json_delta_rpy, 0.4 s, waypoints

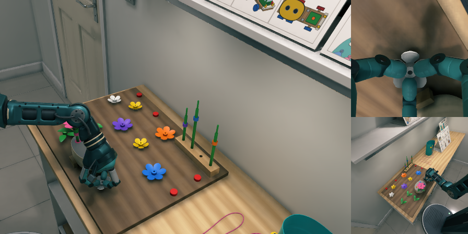R 375 -193 840, 0 0 -100, -37 93 0, 12, tips 0 -13 136, 13 7 137, -13 8 136. Base. Camera 119 -850 1634, 49 62 -61, 82 -58 7

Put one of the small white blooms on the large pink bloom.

{"arm": {"position": {"x": -0.6, "y": 0.2, "z": 13.5}, "rotation": {"roll": 0.5, "pitch": 0.1, "yaw": 0.0}, "grip": 0.00, "thumb": {"thumb_x": 0.0, "thumb_y": 4.6, "thumb_z": -3.1}, "index": {"index_x": -8.2, "index_y": -5.1, "index_z": -6.1}, "middle": {"middle_x": 8.3, "middle_y": -4.2, "middle_z": -4.8}}}
